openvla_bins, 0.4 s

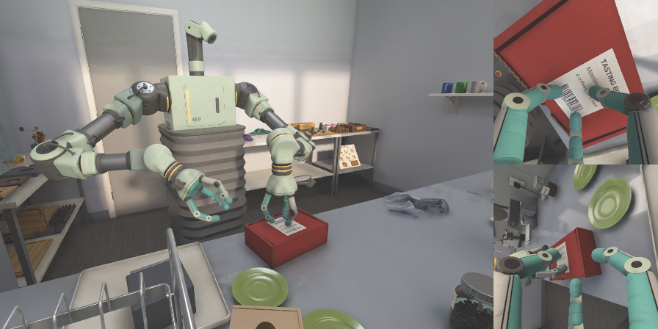R -68 119 676, 81 57 -9, -45 73 52, 50, tips 0 -33 146, 28 17 146, -29 17 146. L 110 170 769, 3 97 25, 54 20 -82, 42, tips 0 28 146, 25 -14 146, -25 -15 146. Base. Camera 1238, -2 -96 -27

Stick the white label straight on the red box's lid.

128 128 128 128 128 128 89 128 128 128 128 128 128 128 128 128 120 114 136 147 123 140 77 128 128 128 128 128 128 128 128 128 128 128 128
